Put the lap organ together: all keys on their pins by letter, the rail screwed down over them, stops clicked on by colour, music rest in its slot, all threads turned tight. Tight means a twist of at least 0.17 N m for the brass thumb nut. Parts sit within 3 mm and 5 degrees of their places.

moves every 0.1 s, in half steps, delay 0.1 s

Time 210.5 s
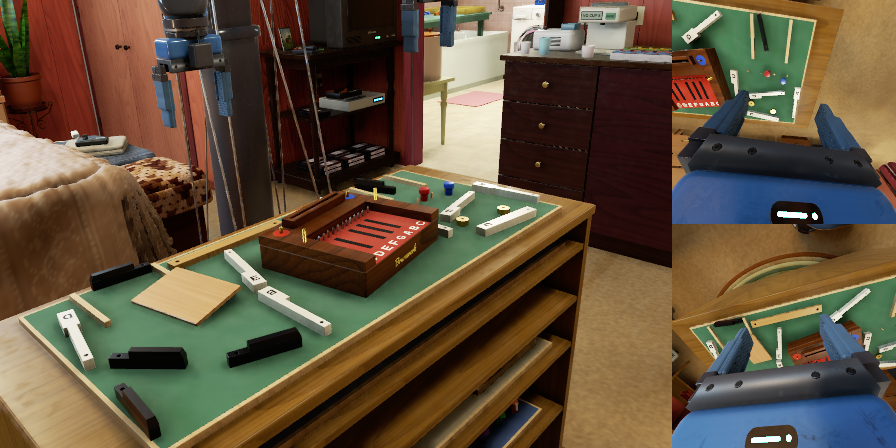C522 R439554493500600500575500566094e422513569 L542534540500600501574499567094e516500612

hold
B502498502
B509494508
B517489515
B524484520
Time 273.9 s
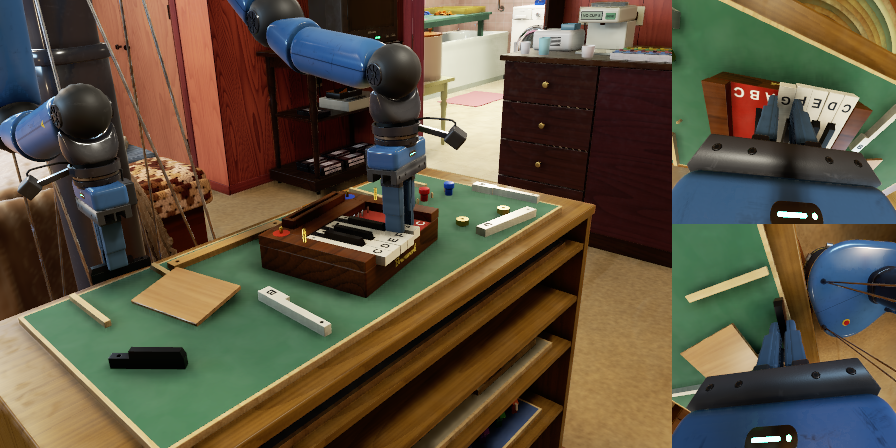C522 R411597450502600499437502577010e355555506 L520591458503600498444500417020e472517523

R574422510487464481500 L500496500
R603438517486446486500 L503486501
R624460522487434494500 L504478505500494500500
R636478524487430498500 L514484521500478500500
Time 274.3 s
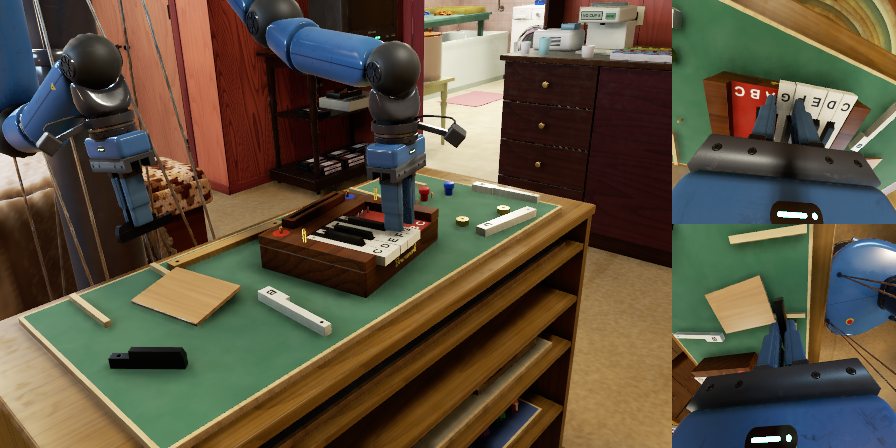C522 R426581452514599493420515558010e360556500 L520589458503600497444500417025e472518523

R638490524488428502500 L524496538501458502500
R636494524489428504500 L540500558499436503500
R635494527489428504500 L549498574497420503512
R635494527486428503500 L554498581497412503500
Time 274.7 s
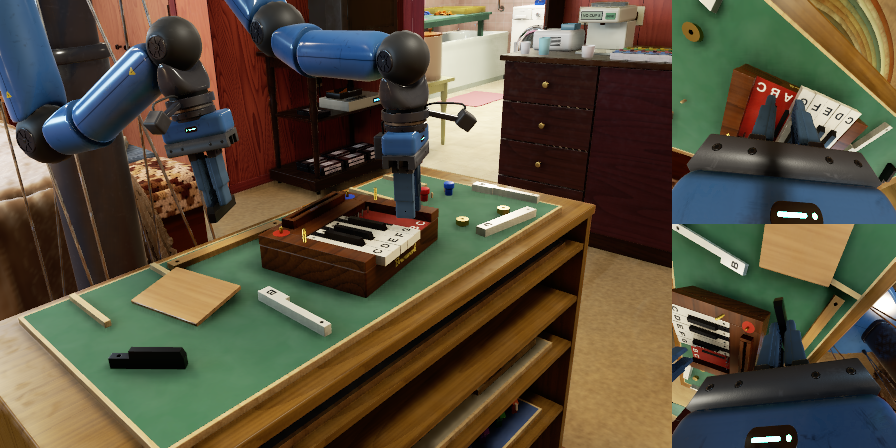C522 R455578457516598492402517507010e380555490 L525587465503600498472499404025e473522529

R636494524486428503500 L554498581499408504500
R635496522486430503500 L552498581499408504500
R635496522486430503500 L554498581499408503500
R626494521487432505500 L554500581499410503500
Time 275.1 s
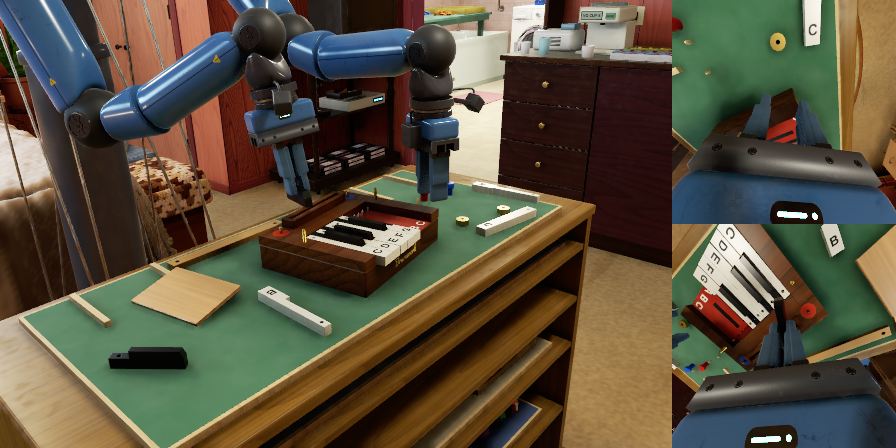C522 R485577463517598492412512454010e403548486 L537587483502600498539497408037e477528539

R611494520490440508500 L554498581501410502500
R576498516500456519500 L554498581501408502500
R539500509510474528500 L554498581499408503500
R516500503509488520500 L554498581499408503500
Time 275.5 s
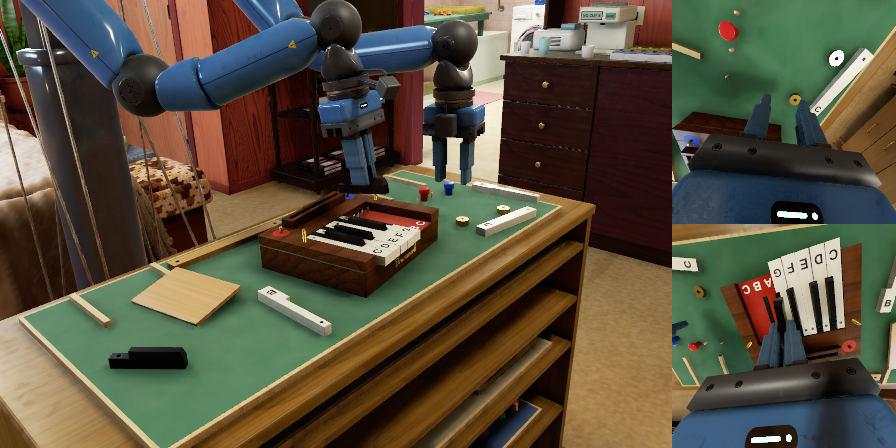C522 R508576468512599493440502420010e424535485 L549587501502600499589498455037e482529547

R504500499505496507500 L552498581501408502500
R497500499501500502500 L552496581501408502500
L553494579501410502500
L550496576501416502500
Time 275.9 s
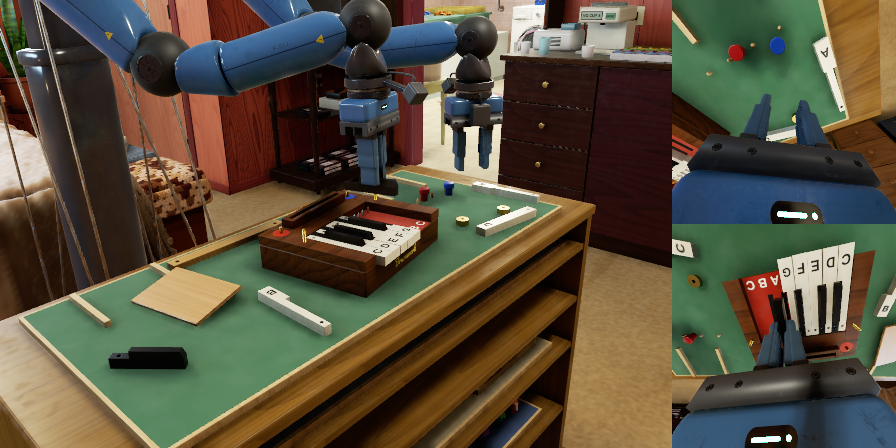C522 R510576468503600498444500417010e431529484 L561587519501600499597500523037e488527555

L545498567501424502500
L531500546500446500500
L518498528502470499500
L506498511502486499500
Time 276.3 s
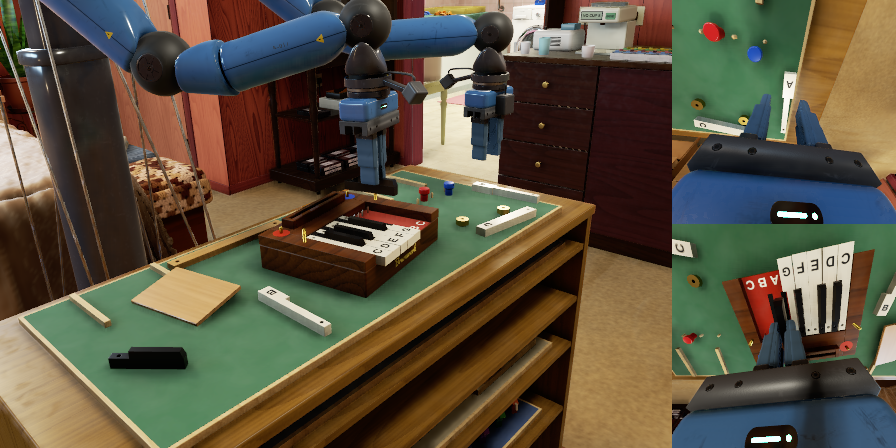C522 R510576469503600498444500417010e431529484 L570586533500600499571501570037e495522560

hold
L500500500
hold
hold
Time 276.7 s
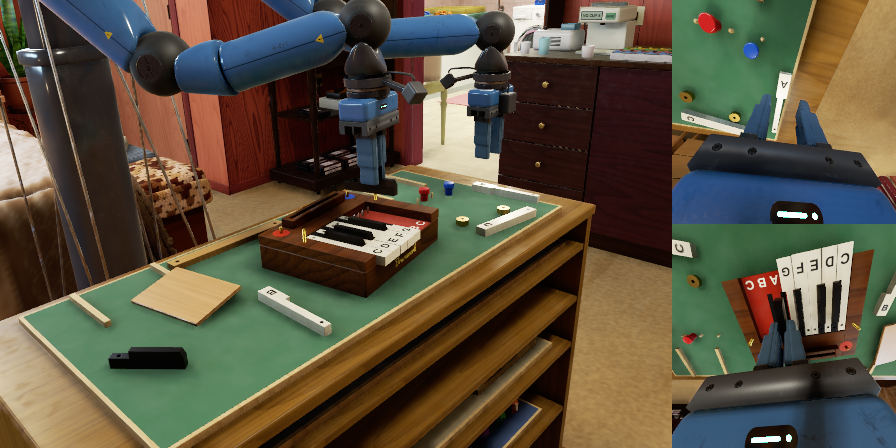C522 R510576468503600498444500417010e431529484 L571586534500600500566500575037e495522560

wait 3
R498498501
hold
R498498501
hold
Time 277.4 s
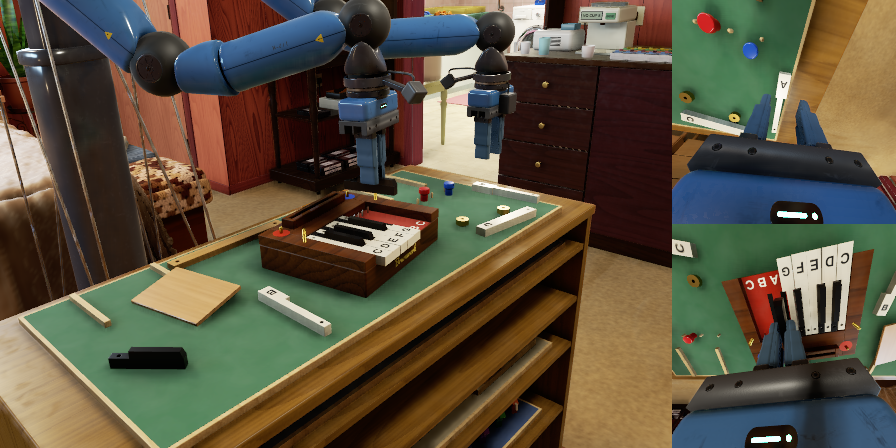C522 R510576468503600498444500417010e431529484 L571586535500600500567500575037e496522560

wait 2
R500504500 L498504501
R500518500e500518500 L498516501e500518500
R500532500e500536500 L500532500e500534500
R500540500e500544500 L500540500e502542499
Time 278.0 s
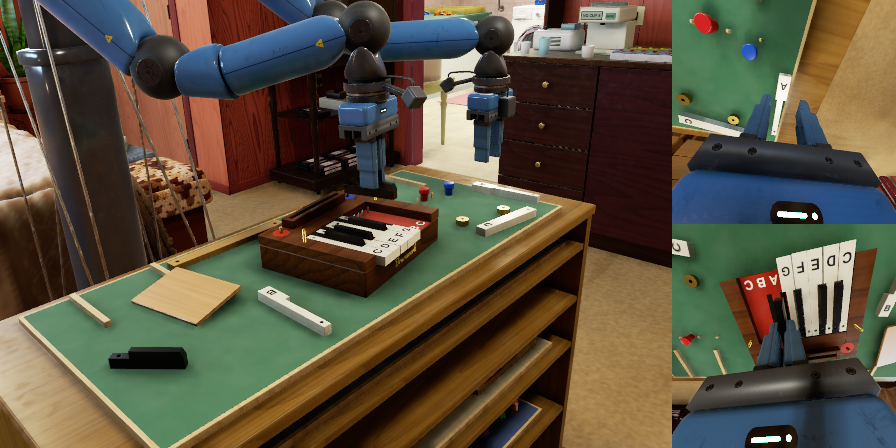C522 R510579468503600498444500417010e431530484 L571589535500600500567500575037e495523561

R500536500e500540500 L502536499e500540500
R500526500e500530500 L500526500e500530500
Le500514500
hold
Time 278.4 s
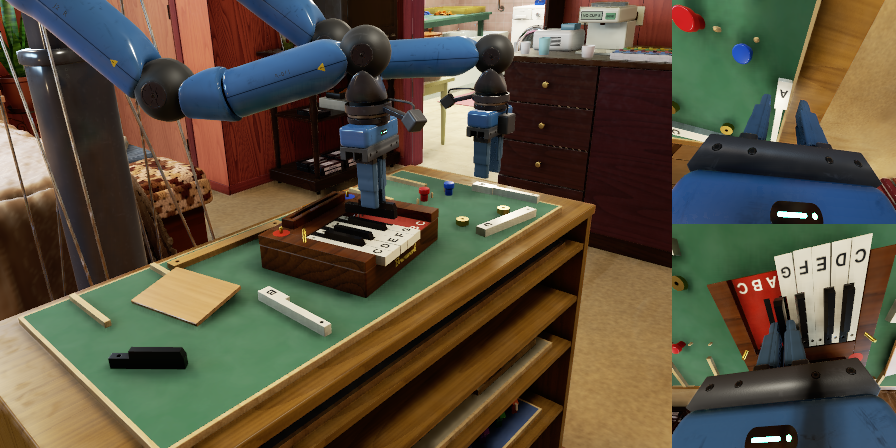C522 R510586468503600498444500417010e431539484 L571596534500600500567500575037e495532561

hold
hold
hold
R500502500503500497500 L501504497
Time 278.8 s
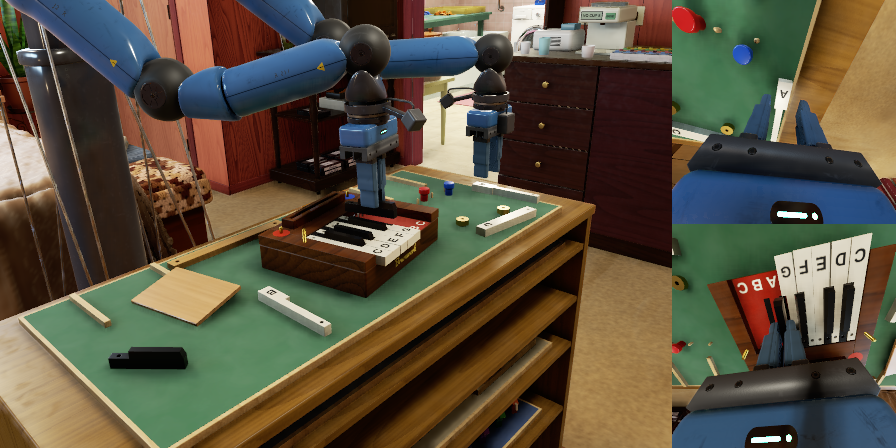C522 R510585468503600498444500417010e431539484 L571596535500600500567500575037e495532561

R500502500507498495500 L501510496
R497504499507498495500 L501520496498500501500
R496506499 L501526496
R494508500 L501524497
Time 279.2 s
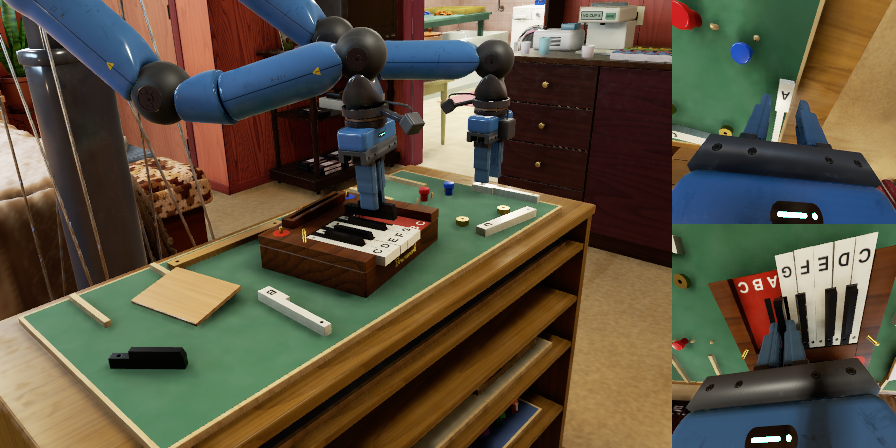C522 R510586468506600502445505417010e429540483 L571599534500600499567501575037e496531560

R496508499 L500518500500500500463
R496508499 L500508500
R496506499 L500502500
R497508499501500502500
